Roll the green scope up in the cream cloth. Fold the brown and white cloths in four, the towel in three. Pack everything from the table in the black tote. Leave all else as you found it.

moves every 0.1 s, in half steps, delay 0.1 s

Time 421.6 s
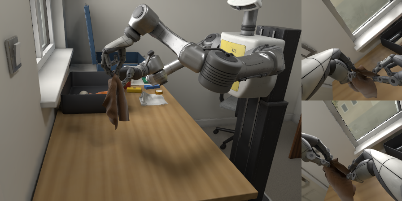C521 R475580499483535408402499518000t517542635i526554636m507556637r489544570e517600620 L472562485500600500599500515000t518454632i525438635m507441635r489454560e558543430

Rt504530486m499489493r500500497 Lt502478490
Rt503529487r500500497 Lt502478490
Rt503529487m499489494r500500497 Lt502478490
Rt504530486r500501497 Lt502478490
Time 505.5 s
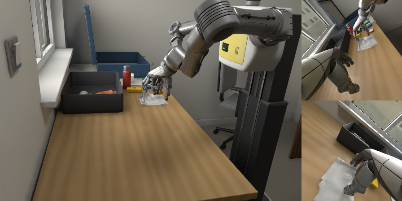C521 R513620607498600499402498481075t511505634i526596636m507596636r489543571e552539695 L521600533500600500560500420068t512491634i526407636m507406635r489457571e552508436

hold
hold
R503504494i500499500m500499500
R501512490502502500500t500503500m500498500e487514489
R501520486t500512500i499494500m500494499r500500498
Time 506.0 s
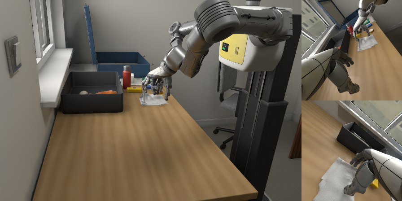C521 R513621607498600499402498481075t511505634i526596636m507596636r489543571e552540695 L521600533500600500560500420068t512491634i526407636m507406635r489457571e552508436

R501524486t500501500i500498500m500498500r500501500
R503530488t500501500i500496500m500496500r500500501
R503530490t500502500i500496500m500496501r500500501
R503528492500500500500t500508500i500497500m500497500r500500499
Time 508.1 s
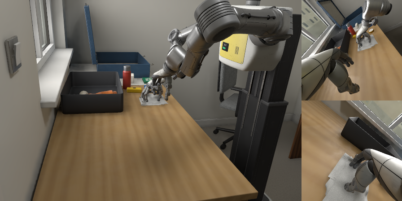C521 R512634604498600500402498482057t513514634i525587636m507587635r489543572e551551690 L521600533500600500560500420068t512491634i526407636m507406635r489457571e552508436

Ri501500500
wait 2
Rt500502500i500499500m500499500
R502504498t500506500i500497500m500498500r500500499
R500504498t501514498i499493499m500494499r500500497
Rt502524496i499489499m500489498
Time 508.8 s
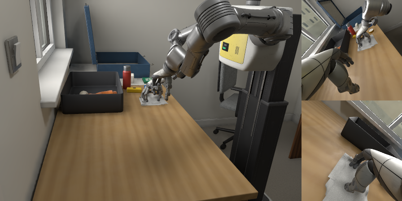C521 R512634604498600500402499482051t513518634i525585635m507585635r489543570e551551690 L521600533500600500560500420068t512491634i526407636m507406635r489457571e552508436

R500504500t502528494i499485498m500486497r500500497
R500504500t501519496i499487498m500489498r500500497
R500504500t499507499i500492499
R500504500t497496502i500499500m500501501r500500499
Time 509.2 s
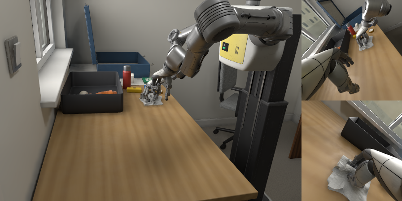C521 R512634603498600500402498482013t518542629i524572633m507571632r489544567e551551690 L521600533500600500560500420068t512491634i526407636m507406635r489457571e552508436

Rt497488503i501503501m500504502r500500503
R500504500t497483504i501507502m500507503r500500505
Ri501506502m500504502
R500504500t498489502i501506502m500504502
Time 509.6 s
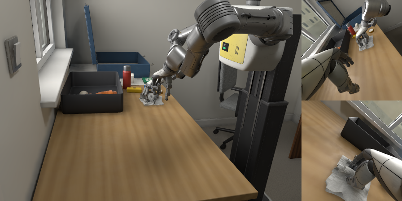C521 R511634603498600500402498482027t515531633i525573634m507575634r489543570e551551689 L521600533500600500560500420068t512491634i526407636m507406635r489457571e552508436

R500506500i501503502m500501502
Ri501502501m500500501
R500506500t500499501i501500500m500499500
R500506500t500503500i500498500m500498500
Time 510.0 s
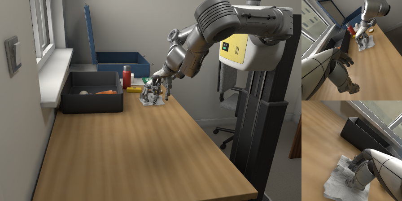C521 R511634603498600500402498482033t514525634i525574636m507575636r489543571e550551689 L521600533500600500560500420068t512491634i526407636m507406635r489457571e552508436

R500506500t501513498i499493499m500494498r500500498
R498506500t502524493i499488497m499489496r500500497
Rt503527491i499486496m499487495r500500497
R500504500t501519493i499489497m499490497r500500497
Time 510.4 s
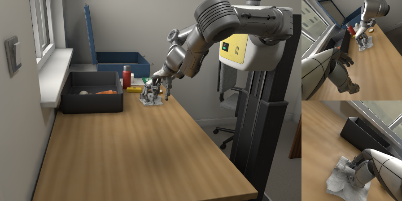C521 R510634603498600500402498482009t517541631i525566634m506566632r489544569e550551689 L521600533500600500560500420068t512491634i526407636m507406635r489457571e552508436

R502504500t500513496i499491498r500500497
R500504500t500514495m500493498r500500497
Rt501515494i499490497m500492497r500501497
R500506500t501515494i499489497m500491497r500501497
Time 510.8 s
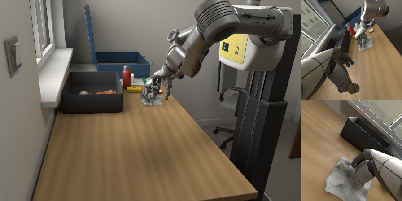C521 R509634603498600500402498482004t518544631i525563634m506563633r489544565e550551689 L521600533500600500560500420068t512491634i526407636m507406635r489457571e552508436

R498506500t501516494r500501497
Rt501517494i498489497m500491497
R500506500t501518493i498489496m500490496r500501498
R498506500t501519493i498488496
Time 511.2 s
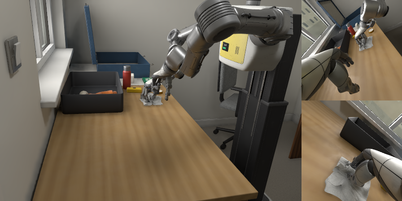C521 R509634603498600500402498482003t518543631i525562634m507562633r489545562e550551689 L521600533500600500560500420068t512491634i526407636m507406635r489457571e552508436

Rt501519492m499489496r500502499
R498506500t502520492
Rt502520492
R498506500t502521492i497488495m500489495
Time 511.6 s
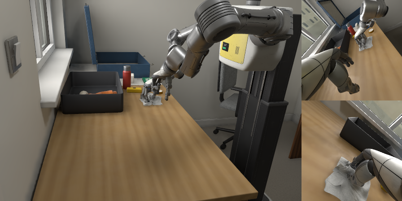C521 R508634603498600500402498482003t517543632i526561635m506561634r489547560e549551689 L521600533500600500560500420068t512491634i526407636m507406635r489457571e552508436

Rt502521492
Rt502521491i498487495
Rt502521491
Rt502521491
Rt502521491
Rt502521491
Rt502521491
Rt502521491
Rt502521491
Rt502521491
Rt502521491
Rt502521491
R500504500t502521491
R498494500500500498500t502521491 L501496492502498498500
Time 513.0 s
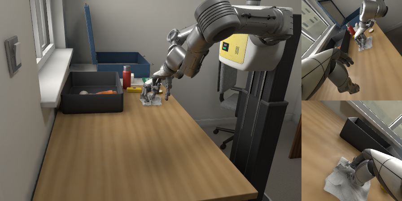C521 R508634603498600500402498482002t517543632i526561635m507561634r489547560e549551689 L521600533500600500560500420068t512491634i526407636m507406635r489457571e552508436

R496482498500500496500t502521491 L500494484502496496500
R494466495500500496500t502522491 L498492476504494496500m500501500
R493452489500500496500t502522491m499489495 L501490472505492494500i500501500
R493446487503500494500t502522491i497486495 L501488468505492494500t500497500i499502500m500502500
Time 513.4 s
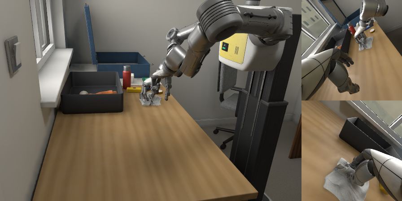C521 R507631602500600500402500482002t518543632i526562635m507561634r489547560e548549689 L521599531502600501562500421068t512491634i526407636m507406635r489457571e554507434

R493446485503500494500t502522491m499488495 L499486466505490494500t500500499i500501500
R494448481503498494500t502522490m498488494e471468491 L497486466505490494500t500498500i500501500
R494448477501498494500t502523490i498485494m498488494e469470487 L497488466507490495500t500493500i500504500m500504500r500499498
R497450474501498494500t502523490e469476485 L495488465507492495500t500499500i500501500m500501500r500499500
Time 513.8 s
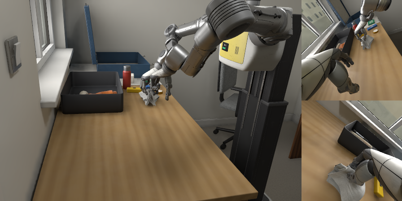C521 R505620599504600501402504482002t517543633i525562635m507561635r489547560e543543688 L521597524506600505567500426065t512490634i526408636m507408635r489457571e559504429

R499454468500496496500t502523490m500488494e470484481 L495488465505490494500t500500499r500500501
R502456462502496496500t502523490 L497486468505490494500t500503500
R502458460502498496500t502523490 L499488468507490493500t500501500
R504460460500498496500t502523490 L497490466507490493500
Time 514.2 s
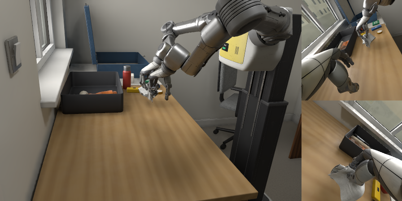C521 R505611593508600502402508480002t517543633i527561635m507561635r489547560e537539684 L520594517509599510572500430062t512488634i526410636m507409635r489457571e565501425

R502460460500496496500t502523490 L495488465507490495500t500499500i500501500m500501500
R502460458t502523490 L495488465507490495500
R502460458500496498500t502523490 L495488467507490495500t500498500m500502500
R502460460t502523490 L495488467507490493500t500496500i500502500r500500499
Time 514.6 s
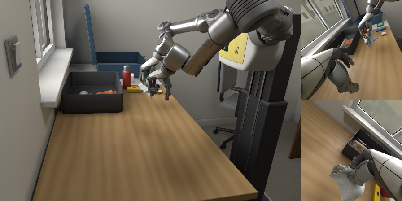C521 R505603585510599502403511478002t517543633i527561635m507561635r489547560e531538678 L519592511513598516577500436062t512488634i526410636m507410635r489457572e570497421

R498460462500498500500t502523490 L493488467507490493500t500492500i500504500m500504500r500500497
R498460462500498500500t502523490e465484464 L493488467509488493500t500499500i500501500m500501500r499500500
R496460461500496500500t502523490 L493490467509488493500t500501500i500501500m500501500r500500501
R496460459t502523490 L493488467509488493500t499503500i500499500m500499500
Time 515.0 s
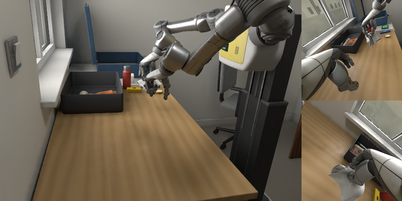C521 R505595577511599503404511476002t517543633i527561635m507561635r489547560e524536671 L517590504516596522581500442054t513483634i526413636m507413635r489457570e574493419

R496460461500498502500t502523490 L491488469509488495500t500501500i500501500m499500500
R496462461t502523490 L491490469509488495500
R494462461500498502500t502523490 L493490467509488495500t500499500m500501500
R492462459t502523490 L493488467511488493500
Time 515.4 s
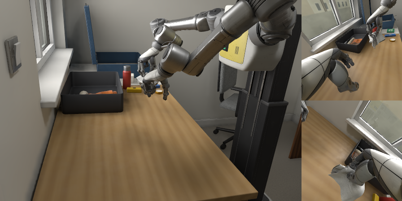C521 R503587569510599503404510475002t517543633i527561635m507561635r489547560e518533664 L515588498518594530586500449056t513485634i526413636m506412635r489457571e578490418

R492462461500498502500t502523490 L493488467511488493500
R490462459t502523490 L491488469511488495500m500501500
R490464461500498502500t502523490 L491490469511488495500
R490464461500498502500t502523490e478480464 L491490469511488495500t500495500i500503500m500502500r500500499
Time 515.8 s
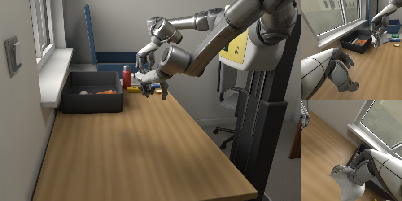C521 R501579560509600503404509473002t517543633i527561635m507561635r489547560e512530655 L513585491519590539590500456055t513485634i526413636m507413635r489457571e580485418

R488464461498498502500t502523490e480476462 L491490471511488495500t500499500i500502500m500501500r500500501
R486464460498498504500t502523490 L493490471511488495500t500496500i500502500m500503500r500500499
R486464462t502523490 L493490471513488495500t500501500m500501500r500500501
R486464462500498502500t502523490 L493492473512488497500
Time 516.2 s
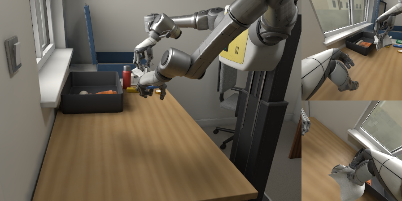C521 R498572552508600502404508472002t517543633i527561635m507561635r489547560e508526647 L511583485519586548593499465050t513482634i526416636m507415635r489457571e582482419

R484464462500498502500t502523490 L491492473512486497500t500501500
R482466462t502523490 L490492475512488497500e505510494
R482468462498498504500t502523490 L490492475512488497500e507512493
R480468464t502523490 L492492477512488497500t500499500i500501500m500501500e507514493
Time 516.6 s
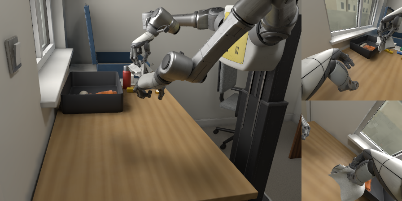C521 R494565543507600503405507471002t517543633i527561635m507561635r489547560e505522639 L508582479516580557596500473050t513483634i526416636m507416635r489457572e584482418

R478468464498498504500t502523490 L492490477512488497500e505516492
R475468465t502523490 L490492479512488497500t500495500i500503500m500502500r500500499e507516491
R475470465498498504500t502523490 L490494479512488497500t500499500i500501500m500501500e505520490
R475470465t502523490 L490494481512488497500e507520491
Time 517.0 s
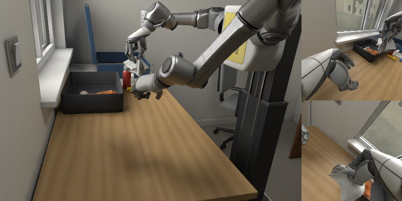C521 R489559535505600502405505470002t517543633i527561635m507561635r489547560e503518631 L506580474512575565598500481047t513481634i526417636m507417635r489457572e586485415

R473470465498498504500t502523490 L490494481512488499500t500501500
R471470467t502523490 L490494483514488499500
R471472467500498504500t502523490 L491494485514488499500i500501500e507524491
R475476471t502523490m499487494 L491494487512488499500t500499500m500501500e509526489
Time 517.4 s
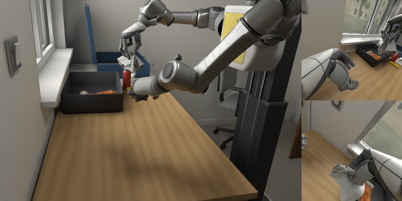C521 R483553527503600501405503469002t517543633i527561635m507561635r489547560e501515625 L503579470508568573599500490047t513481634i526418636m507418635r489457571e589489413

R480480476498500504500t502523490 L493496489510490499500e507524491
R483482484498500504500t502523490 L495498493506494499500e503520494
R489488491t502524490 L498498498504496500500
R494494495t502524490 L498496500502496500500
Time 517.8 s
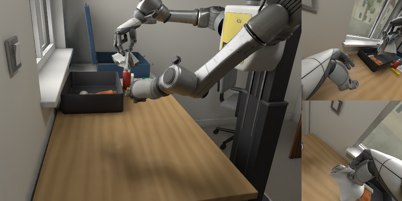C521 R478549522501600501405501468002t517543633i527561635m508561635r489547560e501512619 L501578467503562578600500496045t514480634i526419636m507419635r489457571e591493411

Rt502524490
Rt502524489i496485494 L502498504
Rt502524489
Rt502524489
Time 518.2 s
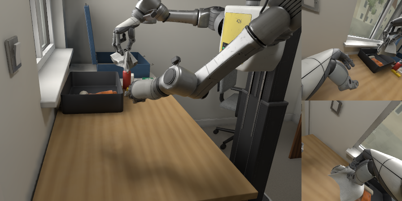C521 R477549521501600500405501468002t517543633i526561635m508561635r489547560e501512618 L501578467502561579600500498045t514480634i526419636m507419635r489457571e592494411

Rt502524489
R501498506t502524489 L502498504
R501498508t502524489 L501498506
Rt502524489
Rt502524489
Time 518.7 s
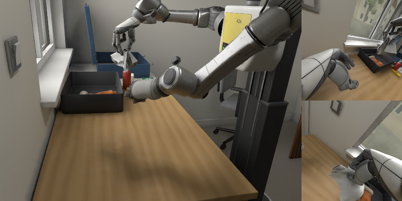C521 R477549521501600500405501468002t517543633i526561635m508561635r489547560e501512619 L501578467502561579600500498045t514480634i526419636m507419635r489457571e592494410

Rt502524489
Rt502524489
Rt502524489 L503494506502498500500t500499500i500501500m500501500
Rt502524489 L505484513506494499500
Rt502524489 L508474521510490497500t500498500i500502500m500502500
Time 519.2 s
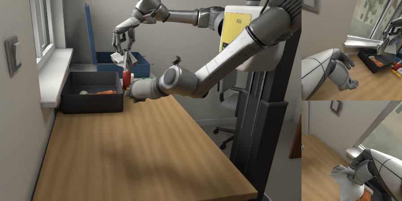C521 R477549521501600500405501468002t517543633i526561635m508561635r489547560e501512619 L501578468501561580600499499044t514479634i526419636m507419635r489457571e592494410

Rt502524489 L507466527515486495500t500495499i500503499m500502499
Rt502524489 L505462533517484496500t500499500i500502500m500501500
Rt502524489 L502460538517482496500
Rt502524489 L498464536517482496500t500493499i500503500m500503500r500500499e525534486
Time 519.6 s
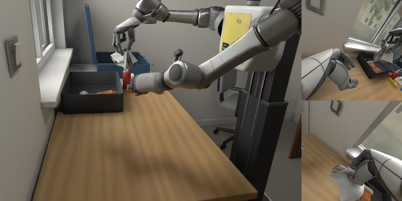C521 R477549521501600500405501468002t517543633i526561635m508561635r489547560e501512619 L501570474495552585600496509039t514477634i526422635m507421635r489457571e598496408

Rt502524489 L499472534512486497500t500499500i500501500m500501500r500500501e509518493
Rt502524489 L500476536510492497500t500498500i500502500m500503500r500500501e487486505
Rt502524489 L500476540510492497500t500496499i500504499m500503499r500500499e464458518
Rt502524489 L494472544510488497500t500500501i500502500m500501500r499500500
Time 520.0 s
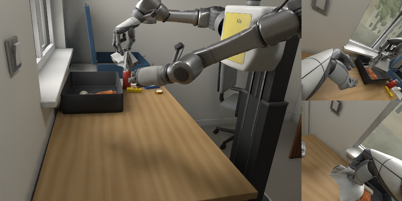C521 R477549521501600500405501468002t517543633i526561635m508561635r489547560e501512619 L501565480488544589598492517034t515474634i526424635m507424635r489457571e601498407

Rt502524489 L489470547510486497500t500499500i500502500m500502500r500500501
Rt502524489 L487472549510486497500t500495499i500502500m500502500r500499500
Rt502524489 L485474549510488497500t500499500i500501500m500500501r501500500
Rt502524489 L483476549508490497500m500499500
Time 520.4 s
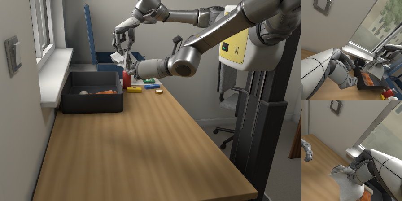C521 R477549522501600500405501468002t517543633i526561635m508561635r489547560e501512619 L498559490480537591596489526027t515470633i526427635m507426635r489456571e591486413

Rt502524489 L483478549508490499500t500495499i500503499m500503499r500500499
Rt502524489 L483482547506490499500t500500501i500501500m500502500r499500500
Rt502524489 L486486539504492498500t500497500i500501500m500501500
Rt502524489 L489488531504496500500t501490498i499505500m500504499r500500498
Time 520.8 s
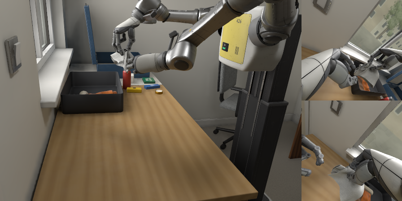C521 R477549521501600500405501468002t517543633i526561635m508561635r489547560e501512619 L493555499474532591594486532025t515469634i526429635m507427635r489456571e582479420

Rt502524489 L494492521502498500500t500499499i500499500m500501500r501500500
Rt502524489 L497494512t499505501r500500501
Rt502524489
Rt502524489
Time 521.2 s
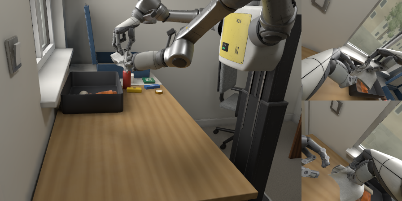C521 R477549521501600500405501468002t517543633i526561635m508561635r489547560e501512619 L492554502473531591593486533024t515469634i526428635m507429635r489457571e578477423

Rt502524489 Lt500501500
Rt502524489
Rt502524489 L504498502500500504500
Rt502524489 L506498505499500508500
Rt502524489 L508498505497498510500
Rt502524489 L507500507497498512500
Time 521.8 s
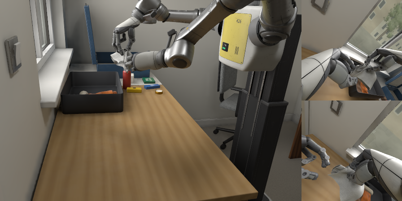C521 R477549521501600500405501468002t517543633i526561635m508561635r489547560e501512619 L492554502472530591594489533026t515471634i526428635m507428635r489456571e577478423

Rt502524489 L505502509495500512500
Rt502524489 L505502513495500512500
Rt502524489 L505504515497500512500
Rt502524489 L504506517497500510500
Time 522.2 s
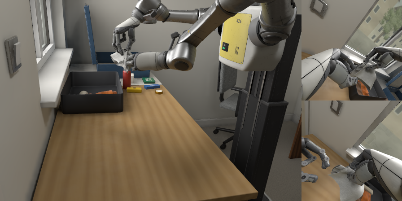C521 R477549521501600500405501468002t517543633i526561635m508561635r489547560e501512619 L493554503469531590594497534026t515471634i526428635m507428635r489456571e576479423

Rt502524489 L500504518
Rt502524489 L498504518
Rt502524489 L498504518
Rt502524489 L498502518
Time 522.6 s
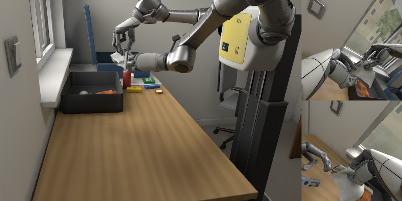C521 R477549521501600500405501468002t517543633i526561635m508561635r489547560e501512619 L492556506468531589594501534026t515471634i526428635m507428635r489456571e573481424

Rt502524489 L498502518
Rt502524489 L496502516
Rt502524489 L496504516
Rt502524489 L496502518500500502500
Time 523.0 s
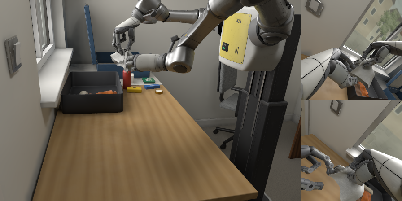C521 R477549521501600500405501468002t517543633i526561635m508561635r489547560e501512619 L492557509468531589594501534026t515471634i526428635m507428635r489456571e570482426

Rt502524489 L496502518
Rt502524489 L496502516
Rt502524489 L497504514
Rt502524489 L497502512
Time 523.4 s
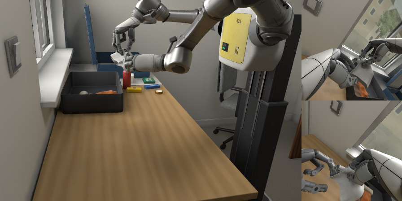C521 R477549521501600500405501468002t517543633i526561635m508561635r489547560e501512619 L490557512467531589594502534026t515471634i526428635m507428635r489456571e567482428

Rt502524489 L497500508
Rt502524489 L499500506
Rt502524489
Rt502524489 L502498504
